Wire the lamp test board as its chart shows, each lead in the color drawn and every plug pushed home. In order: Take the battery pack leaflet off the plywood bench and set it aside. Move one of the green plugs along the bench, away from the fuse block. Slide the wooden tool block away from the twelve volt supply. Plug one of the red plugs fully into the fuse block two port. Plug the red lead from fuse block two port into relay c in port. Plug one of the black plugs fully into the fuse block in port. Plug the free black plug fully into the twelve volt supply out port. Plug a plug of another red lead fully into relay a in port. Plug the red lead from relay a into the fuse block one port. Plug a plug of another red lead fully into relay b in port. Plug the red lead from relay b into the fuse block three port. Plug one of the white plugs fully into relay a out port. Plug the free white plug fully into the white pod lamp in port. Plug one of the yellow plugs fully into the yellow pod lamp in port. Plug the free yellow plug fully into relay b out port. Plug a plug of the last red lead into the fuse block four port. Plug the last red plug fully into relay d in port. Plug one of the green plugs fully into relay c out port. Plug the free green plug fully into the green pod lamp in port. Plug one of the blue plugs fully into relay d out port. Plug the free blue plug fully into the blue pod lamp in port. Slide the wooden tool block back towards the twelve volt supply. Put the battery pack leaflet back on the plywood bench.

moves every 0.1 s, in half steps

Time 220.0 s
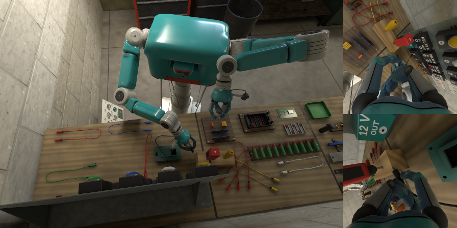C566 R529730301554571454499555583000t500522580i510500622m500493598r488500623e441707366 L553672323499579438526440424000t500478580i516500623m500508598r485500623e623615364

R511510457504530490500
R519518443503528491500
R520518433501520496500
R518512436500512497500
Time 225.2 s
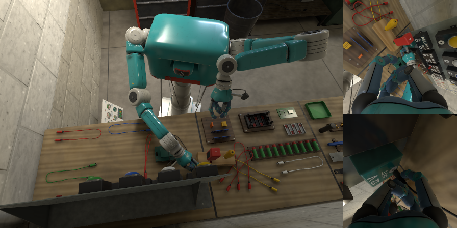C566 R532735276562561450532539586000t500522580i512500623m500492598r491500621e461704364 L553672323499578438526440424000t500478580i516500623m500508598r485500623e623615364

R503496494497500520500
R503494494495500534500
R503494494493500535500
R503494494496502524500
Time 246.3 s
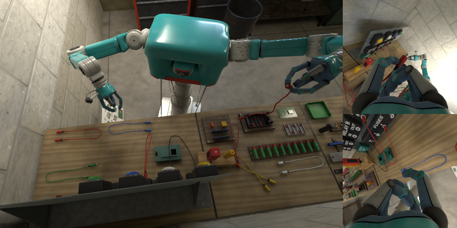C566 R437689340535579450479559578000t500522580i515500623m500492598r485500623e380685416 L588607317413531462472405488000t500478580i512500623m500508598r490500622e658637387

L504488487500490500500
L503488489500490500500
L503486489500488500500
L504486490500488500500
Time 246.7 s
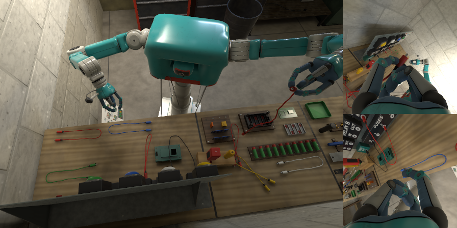C566 R437689340535579450479559578000t500522580i515500623m500493598r485500623e380685416 L589604314416531455473405485000t500478580i512500623m500508598r490500622e657636387

L504488490500488500500
L503488489500490500500
L503486489500490500500
L503486489500488500500e494488503
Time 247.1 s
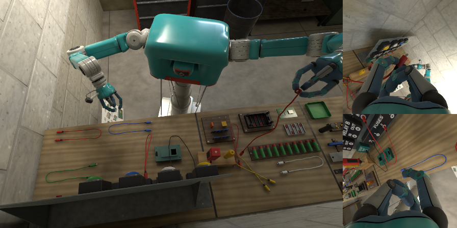C566 R437689340535579450479559578000t500522580i515500623m500493598r485500623e380685416 L589603312420531449474405483000t500478580i512500623m500508598r490500622e657635386

L503488489500488500500
L504486490499488499500
L503488489500490500500
L503488489499490501500
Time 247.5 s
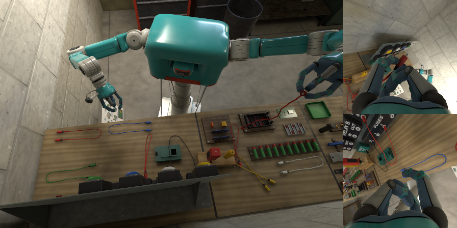C566 R437689340535579450479559578000t500522580i515500623m500493598r485500623e380685416 L590600308425531442476405481000t500478580i512500623m500508598r490500622e655632386

L504488487500488500500
L504488490500488500500
L503486489500490500500
L503486489500490500500
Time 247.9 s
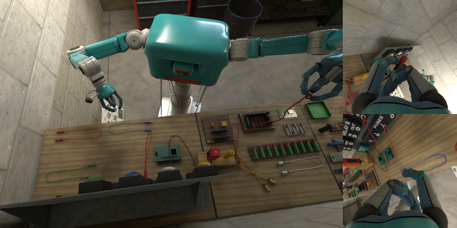C566 R437689340535579450479559578000t500522580i515500623m500493598r485500623e380685416 L591598306429531436478405479000t500478580i512500623m500508598r490500622e654631385

L503488489500488500500
L503488491500490500500
L501490493500492500500
L501492496
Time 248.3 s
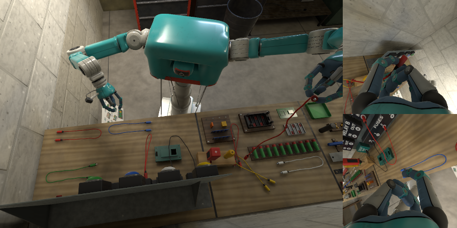C566 R437689340535579450479559578000t500522580i515500623m500492598r485500623e380685416 L592596303435531431479405477000t500478580i512500623m500508598r490500622e653629384

L501496499
L501496501499498499500
hold
L500498503500500500500
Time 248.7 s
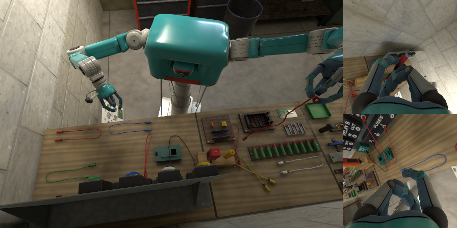C566 R437689340535579450479559578000t500522580i515500623m500493598r485500623e380685416 L592596302436531430479405477000t500478580i512500623m500508598r490500622e653629384

hold
hold
hold
hold
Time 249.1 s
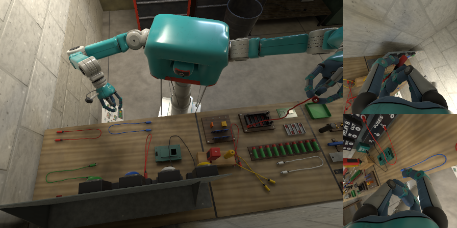C566 R437689340535579450479559578000t500522580i515500623m500493598r485500623e380685416 L592596302436531430479405477000t500478580i512500623m500508598r490500622e653629384

hold
hold
hold
hold
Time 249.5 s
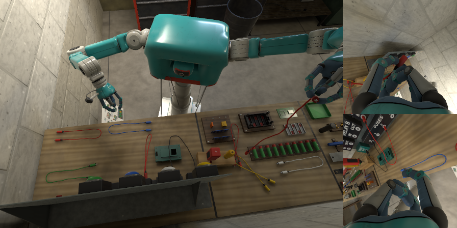C566 R437689340535579450479559578000t500522580i515500623m500493598r485500623e380685416 L592596302436531430479405477000t500478580i512500623m500508598r490500622e653629384

hold
hold
hold
hold
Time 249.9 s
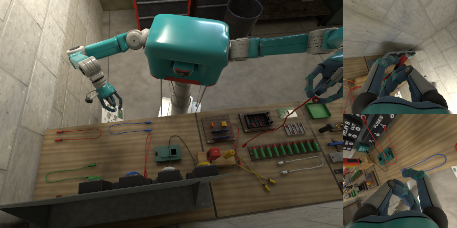C566 R437689340535579450479559578000t500522580i515500623m500493598r485500623e380685416 L592596302436531430479405477000t500478580i512500623m500508598r490500622e653629384

hold
hold
hold
hold
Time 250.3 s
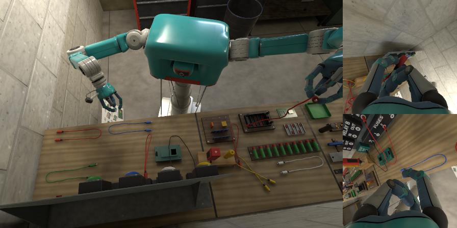C566 R437689340535579450479559578000t500522580i515500623m500492598r485500623e380685416 L592596302436531430479405477000t500478580i512500623m500508598r490500622e653629384

hold
hold
hold
hold
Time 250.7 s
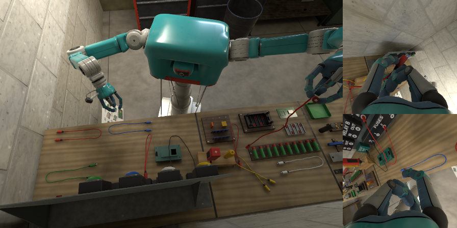C566 R437689340535579450479559578000t500522580i515500623m500493598r485500623e380685416 L592596302436531430479405477000t500478580i512500623m500508598r490500622e653629384

hold
hold
hold
hold
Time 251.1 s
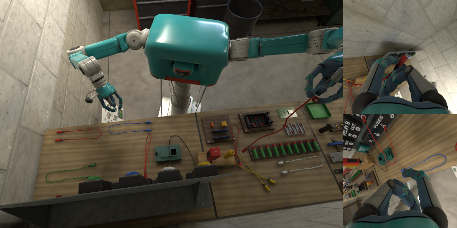C566 R437689340535579450479559578000t500522580i515500623m500493598r485500623e380685416 L592596302436531430479405477000t500478580i512500623m500508598r490500622e653629384

hold
hold
hold
hold
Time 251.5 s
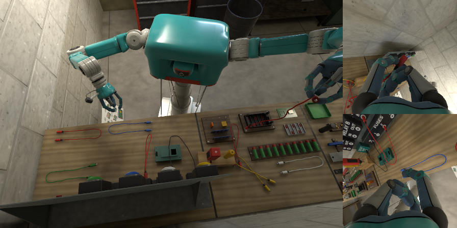C566 R437689340535579450479559578000t500522580i515500623m500493598r485500623e380685416 L592596302436531430479405477000t500478580i512500623m500508598r490500622e653629384

hold
hold
hold
hold
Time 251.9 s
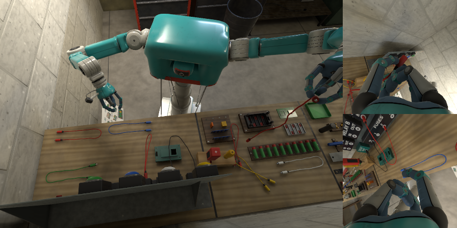C566 R437689340535579450479559578000t500522580i515500623m500493598r485500623e380685416 L592596302436531430479405477000t500478580i512500623m500508598r490500622e653629384

hold
hold
hold
hold
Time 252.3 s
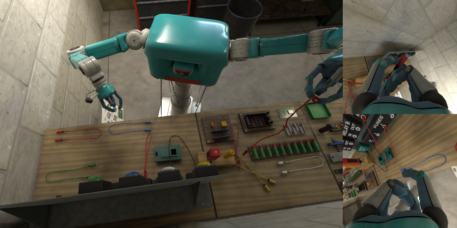C566 R437689340535579450479559578000t500522580i515500623m500492598r485500623e380685416 L592596302436531430479405477000t500478580i512500623m500508598r490500622e653629384

hold
hold
hold
hold
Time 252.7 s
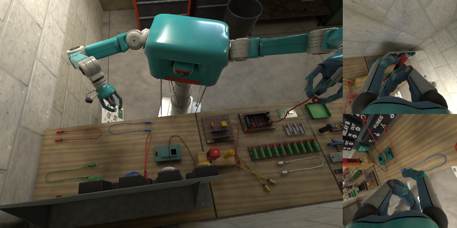C566 R437689340535579450479559578000t500522580i515500623m500493598r485500623e380685416 L592596302436531430479405477000t500478580i512500623m500508598r490500622e653629384

hold
hold
hold
hold
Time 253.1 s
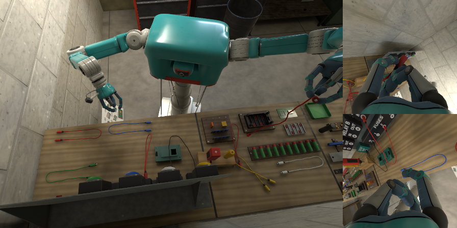C566 R437689340535579450479559578000t500522580i515500623m500493598r485500623e380685416 L592596302436531430479405477000t500478580i512500623m500508598r490500622e653629384

hold
hold
hold
hold
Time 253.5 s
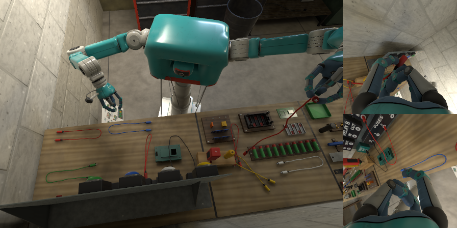C566 R437689340535579450479559578000t500522580i515500623m500493598r485500623e380685416 L592596302436531430479405477000t500478580i512500623m500508598r490500622e653629384

hold
hold
hold
hold
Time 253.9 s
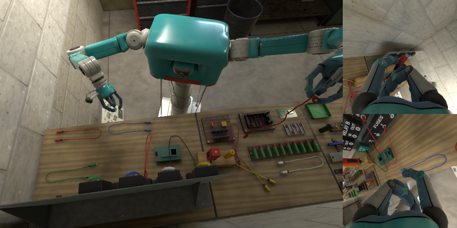C566 R437689340535579450479559578000t500522580i515500623m500493598r485500623e380685416 L592596302436531430479405477000t500478580i512500623m500508598r490500622e653629384

hold
hold
hold
hold
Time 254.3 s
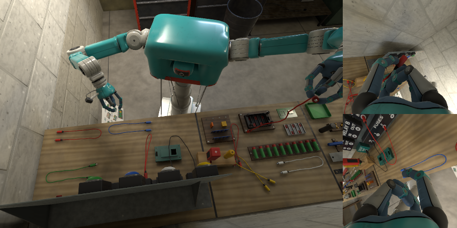C566 R437689340535579450479559578000t500522580i515500623m500492598r485500623e380685416 L592596302436531430479405477000t500478580i512500623m500508598r490500622e653629384

hold
hold
hold
hold
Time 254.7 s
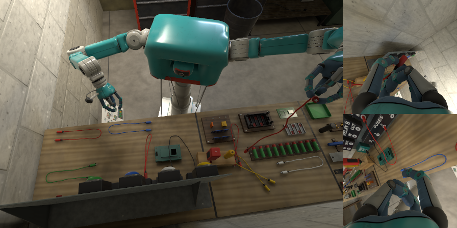C566 R437689340535579450479559578000t500522580i515500623m500493598r485500623e380685416 L592596302436531430479405477000t500478580i512500623m500508598r490500622e653629384

hold
hold
hold
hold
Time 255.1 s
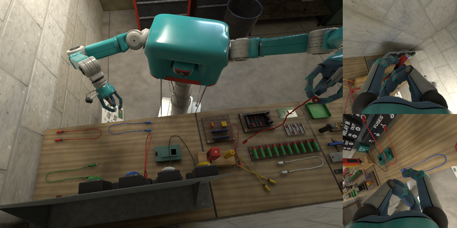C566 R437689340535579450479559578000t500522580i515500623m500493598r485500623e380685416 L592596302436531430479405477000t500478580i512500623m500508598r490500622e653629384

L499496504
L494496511500498500500
L489498523501494499500
L485498533503492497500
